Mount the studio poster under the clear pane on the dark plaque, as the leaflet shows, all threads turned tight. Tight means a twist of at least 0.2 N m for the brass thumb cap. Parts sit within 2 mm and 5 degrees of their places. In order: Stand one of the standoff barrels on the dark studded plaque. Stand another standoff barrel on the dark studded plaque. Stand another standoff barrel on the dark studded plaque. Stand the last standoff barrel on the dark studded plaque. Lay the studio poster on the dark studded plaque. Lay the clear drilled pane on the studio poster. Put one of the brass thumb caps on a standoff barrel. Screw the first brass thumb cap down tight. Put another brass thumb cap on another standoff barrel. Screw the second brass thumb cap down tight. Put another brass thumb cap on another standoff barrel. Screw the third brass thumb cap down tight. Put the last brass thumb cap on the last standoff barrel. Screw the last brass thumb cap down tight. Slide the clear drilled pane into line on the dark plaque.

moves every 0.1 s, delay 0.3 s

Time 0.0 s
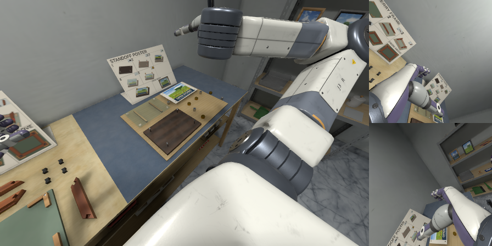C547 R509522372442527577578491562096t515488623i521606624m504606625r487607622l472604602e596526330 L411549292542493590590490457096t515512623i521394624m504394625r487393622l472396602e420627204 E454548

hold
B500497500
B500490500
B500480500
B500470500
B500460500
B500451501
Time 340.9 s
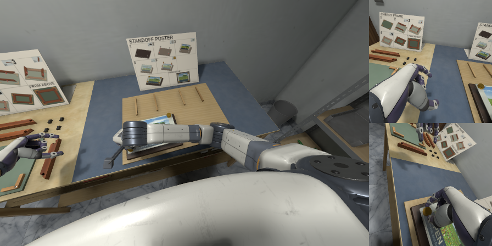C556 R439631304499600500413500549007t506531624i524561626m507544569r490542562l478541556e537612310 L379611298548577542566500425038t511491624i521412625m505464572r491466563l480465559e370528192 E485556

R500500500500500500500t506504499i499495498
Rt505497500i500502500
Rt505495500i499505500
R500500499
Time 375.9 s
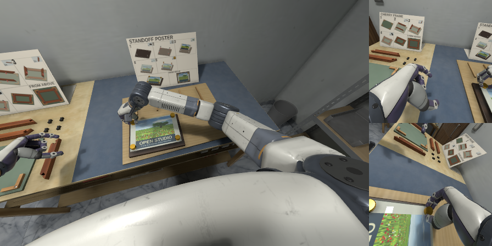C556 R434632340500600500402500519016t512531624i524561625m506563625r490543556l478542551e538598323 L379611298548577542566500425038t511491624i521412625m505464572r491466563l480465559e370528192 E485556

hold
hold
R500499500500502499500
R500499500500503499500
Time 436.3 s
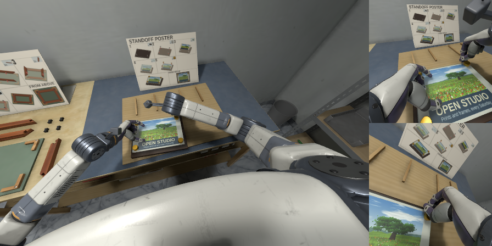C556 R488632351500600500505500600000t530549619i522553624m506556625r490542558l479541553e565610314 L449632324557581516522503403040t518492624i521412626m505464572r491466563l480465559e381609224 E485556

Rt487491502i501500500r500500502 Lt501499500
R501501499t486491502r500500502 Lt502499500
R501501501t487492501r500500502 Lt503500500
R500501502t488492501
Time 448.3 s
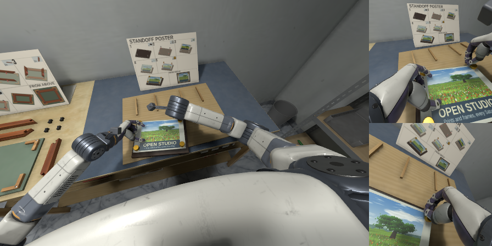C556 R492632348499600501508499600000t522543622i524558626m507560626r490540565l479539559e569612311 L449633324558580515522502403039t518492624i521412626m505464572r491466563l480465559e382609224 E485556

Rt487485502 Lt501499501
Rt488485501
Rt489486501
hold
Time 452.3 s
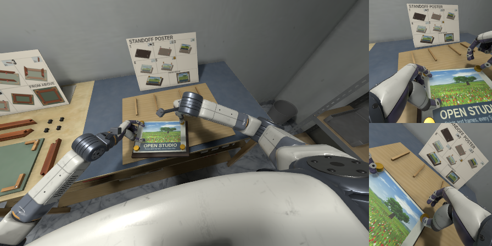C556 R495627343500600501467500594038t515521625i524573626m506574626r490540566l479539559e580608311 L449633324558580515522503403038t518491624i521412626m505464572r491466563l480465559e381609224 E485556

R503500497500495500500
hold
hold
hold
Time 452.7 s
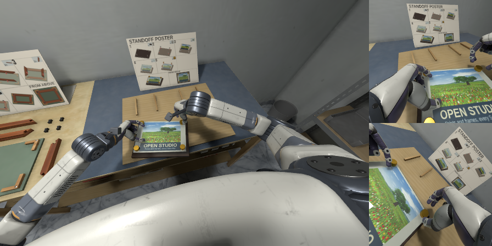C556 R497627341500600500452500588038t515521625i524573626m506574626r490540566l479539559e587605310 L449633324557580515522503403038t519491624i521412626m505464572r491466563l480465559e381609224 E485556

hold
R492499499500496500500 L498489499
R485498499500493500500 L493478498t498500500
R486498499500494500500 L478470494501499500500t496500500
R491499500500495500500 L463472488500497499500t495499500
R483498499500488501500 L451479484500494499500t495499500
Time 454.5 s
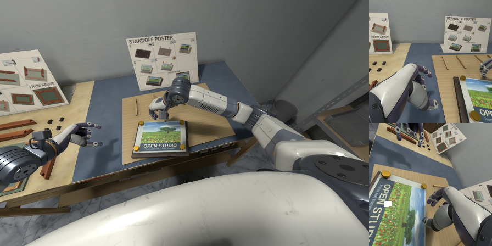C556 R471624340500600500407500536038t515521625i524573626m506574626r490540566l479539559e571600321 L409616311555578530546502411037t512490624i521412626m505464572r491466563l480465559e365567198 E485556

R454502498500475501500 L448492482500490499500
R459507498500484500500 L460493486500493499500
R468513499500492500500 L473496491500496499500
R481517499 L485497495500498500500
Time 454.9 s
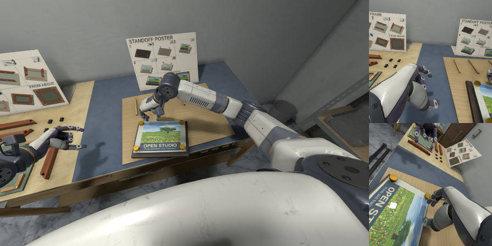C556 R459624339500600500400500506038t515521625i524573626m506574626r490540566l479539559e561597324 L394614306552577537557501418037t512490624i521412626m505464572r491466563l480465559e372577186 E485556

R492516499 L492498498
R498511500 L497499499
R500507500
L499500500
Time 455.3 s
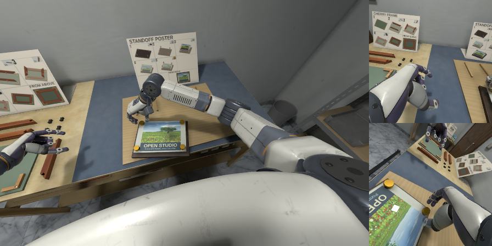C556 R446629339500600500400500491038t515521625i524573626m506574626r490540566l479539559e548597325 L382612302550576541563500422037t512490624i521412626m505464572r491466563l480465559e377579181 E485556

R500501500
hold
hold
hold
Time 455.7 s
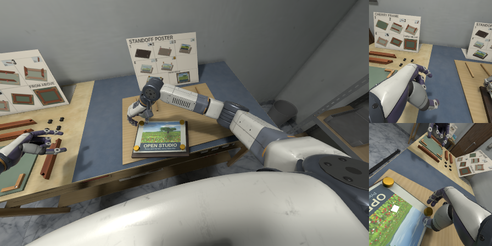C556 R445632339500600500400500491038t515521625i524573626m506574626r490540566l479539559e547598324 L380611302550577541563500422037t512490624i521412626m505464572r491466563l480465559e377580180 E485556

R500500502t500510500i500491500m500491500
R500500503500501500500t500513500i500487500m500487500
Rt500513500i500487500m500487500
Rt500507498i500497499m500497498r500500499
R500500500t501516494i499495497m500496496r500500497l500501498
Rt502518493i498494497m499495496l501500497
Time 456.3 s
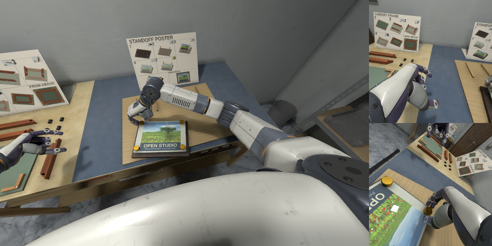C556 R445632339500600500400500492021t515528625i524564626m506564626r490540566l479539559e547598324 L380611302550577541563500422037t512490624i521412626m505464572r491466563l480465559e377579180 E485556

Rt502524491i498490496m499491496r500500497
Rt502525491i498488496m499490496r500500497l501501498
R497499500t502526490i498486495m500489495l501500498
R495499500500499500500r500500497l500500498
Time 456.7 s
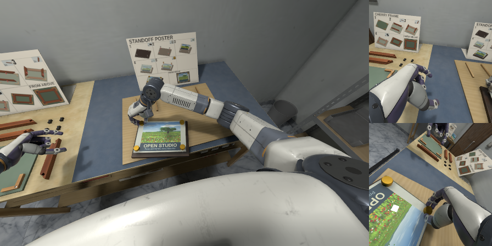C556 R446632339500600500400500492018t516531624i524563625m506563624r490540563l479539557e547598324 L380611302550577541563500422037t512490624i521412626m505464572r491466563l480465559e377579180 E485556

R491499499500498500500t502527490i498487496m500490496l500500498
R488499499500496501500r500501497l500500498
R485499499500495501500
R484499499500495501500t502528489r500501497l500501498
R482499498500495500500
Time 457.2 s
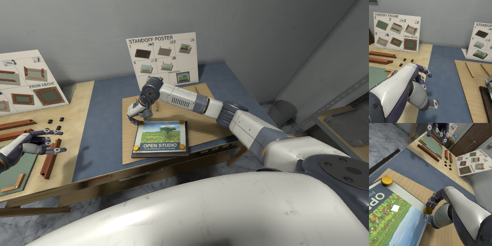C556 R444632339500600500400500491017t516530624i523562625m506562624r490540560l479539554e546598324 L380611302550577541563500422037t512490624i521412626m505464572r491466563l480465559e376579181 E485556

R482499498501494500500
R481499498501494500500r500501499l500501499
R483499498500495501500
R484499498500495501500
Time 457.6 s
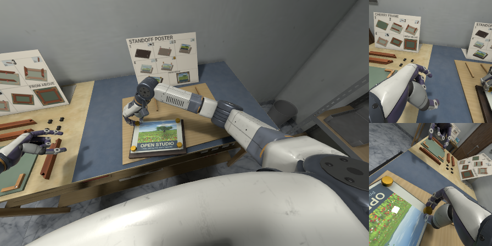C556 R439632339500600499401500485017t516530624i523562625m506562624r490541557l479540552e540596324 L380611302550577541563500422037t512490624i521412626m505464572r491466563l480465559e376579180 E485556

R486499498500496501500
R487499499500496500500
R488499499500497500500
R490499499
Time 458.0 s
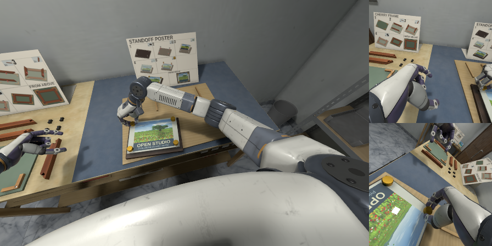C556 R433632338500600500402500478017t516530624i523562625m506562624r490542556l478541551e533595323 L380611302550577541563500422037t512490624i521412626m505464572r491466563l480465559e377579180 E485556

R493499499500498501500t500528489r500501499l500501500
R495499499
hold
R498499500
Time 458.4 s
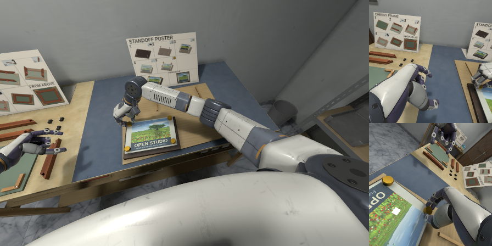C556 R429632338500600500403500474017t516530624i523562625m506562624r490542556l478541551e529593323 L380611302550577541563500422037t512490624i521412626m505464572r491466563l480465559e377579180 E485556

R499499500
hold
hold
R499499500500500500500
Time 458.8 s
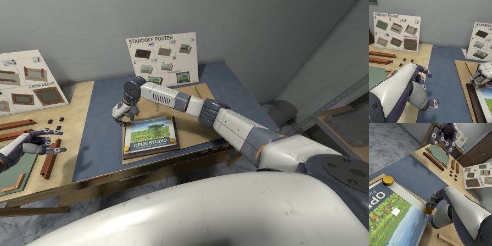C556 R429632338500600500404500473017t516530624i523562625m506562624r490543556l478542551e528593323 L380611302550577541563500422037t512490624i521412626m505464572r491466563l480465559e376579180 E485556

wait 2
Rt500521493i499490497m500493498
Rt500507498i500497499m500498499
Rt500499500i500501500m500501500
Rt500497500i499503500m500503500
Rt500496500i499505500m500505500
Rt499484499i500517500m500517500r500498504l501498503
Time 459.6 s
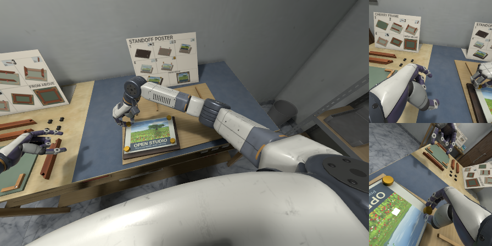C556 R429632338500600500404500473018t516530624i524563625m506562625r490543556l478542551e528593323 L380611302550577541563500422037t512490624i521412626m505464572r491466563l480465559e377579180 E485556

Rt499477499i500519500m500519500r500499503l500499503
Rt499484500r500498507l500499504
Rt500494500m500507500r500499504l500499502
Rl501498504
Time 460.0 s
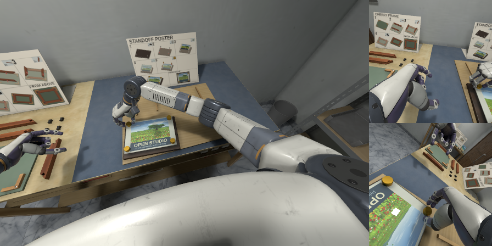C556 R429632338500600500404500473039t515520624i523574626m506573625r490542557l478541552e528593323 L380611302550577541563500422037t512490624i521412626m505464572r491466563l480465559e377579180 E485556

Rr500500502
Rr500500502l501499503
R500498500
R500488501r500500502l500500502
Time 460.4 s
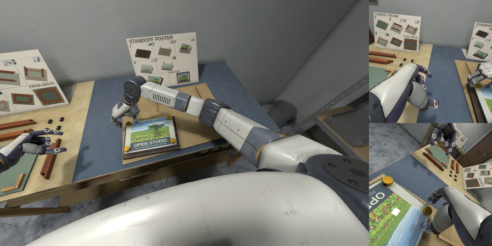C556 R429632338500600500404500473060t515509624i523584625m506584625r490540562l478539556e528593323 L380611302550577541563500422037t512490624i521412626m505464572r491466563l480465559e377579180 E485556

R501477503r500500502
R509468508500501500500e509485511
R521466512500502500500e519486513
R538474511497507501500e538496512
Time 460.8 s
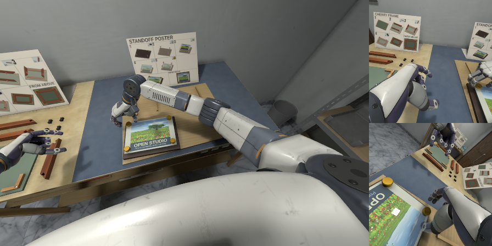C556 R429629338500600500404500473060t515509624i523584625m506584625r490540565l479539559e528593323 L380611302550577541563500422037t512490624i521412626m505464572r491466563l480465559e377579180 E485556

R549484506494512502500
R554492504492515503500
R551493503491517504500
R547494502490518503500
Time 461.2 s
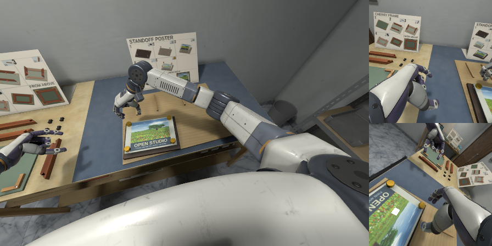C556 R442615338499600498402498478060t515509624i523584625m506584625r490540566l479539560e539585324 L384609298550576541564500423037t512490624i521412626m505464572r491466563l480465559e381577176 E485556

R543494502490518503500
R540495502491517503500
R540496502491517503500
R539496502491517503500
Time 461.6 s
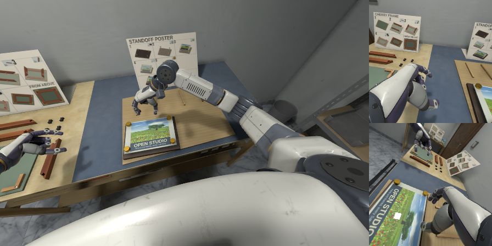C556 R461612338492599487400492502060t515509624i523584625m506584625r490540566l479539560e561591323 L383608298550576541564500423037t512490624i521412626m505464572r491466563l480465559e381577176 E485556

R538495502491517503500
R537495502491517503500
R537495502491517503500
R538496502490518503500
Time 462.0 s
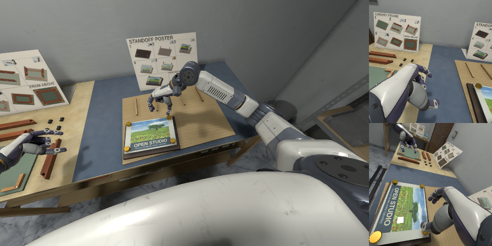C556 R477610339483596478404489527060t515509624i523584625m506584625r490540566l479539560e578594318 L383609298550576541564500423037t512490624i521412626m505464572r491466563l480465559e381577176 E485556

R539496501491518503500
R540496501491518503500
R542495501491517503500
R544495502491517504500
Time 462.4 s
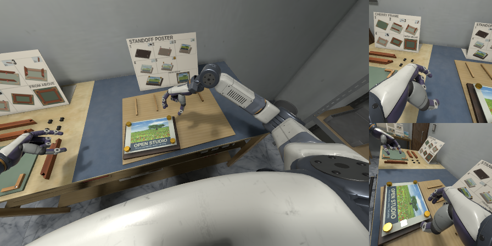C556 R491608340473592471415490551060t515509624i523584625m506584625r490540566l479539560e594595311 L383609298550576541564500423037t512490624i521412626m505464572r491466563l480465559e381577176 E485556

R546494502491517504500
R547494501492516503500e543472469
R545494500493513502500
R535496501495509502500
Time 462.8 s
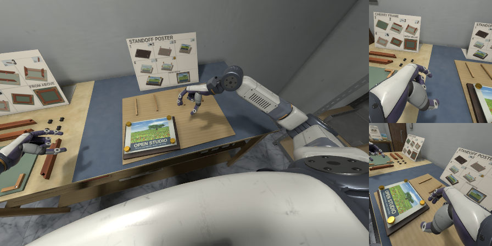C556 R508606340461587469430494571060t515509624i523584625m506584625r490540566l479539560e611591301 L383609298550576541564500423037t512490624i521412626m505464572r491466563l480465559e381577176 E485556

R524497501497506501500
R513499501498503500500
R507499501
hold
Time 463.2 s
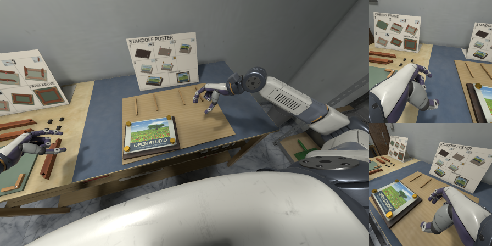C556 R521606344452582469443498582060t515509624i523584625m506584625r490540566l479539560e623583292 L380611302550576541563500422037t512490624i521412626m505464572r491466563l480465559e377579180 E485556

R501500500500500500500
hold
hold
hold
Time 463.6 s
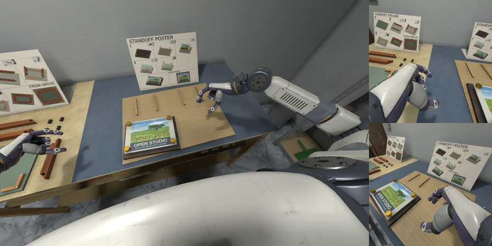C556 R524606344452582469445499583060t515509624i523584625m506584625r490540566l479539560e626579289 L380611302550577541563500422037t512490624i521412626m505464572r491466563l480465559e377579180 E485556

hold
hold
hold
hold
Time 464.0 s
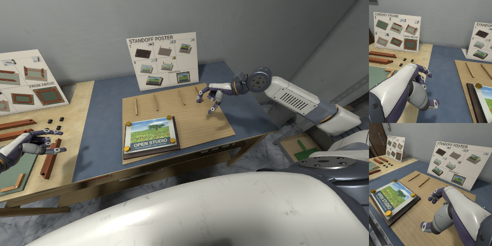C556 R524606344452582469445499583060t515509624i523584625m506584625r490540566l479539560e626579289 L380611302550577541563500422037t512490624i521412626m505464572r491466563l480465559e377579180 E485556

hold
hold
hold
hold
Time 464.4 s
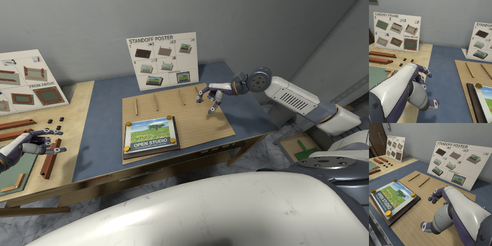C556 R523606344452582469445499583060t515509624i523584625m506584625r490540566l479539560e626579289 L380611302550577541563500422037t512490624i521412626m505464572r491466563l480465559e377579180 E485556

done
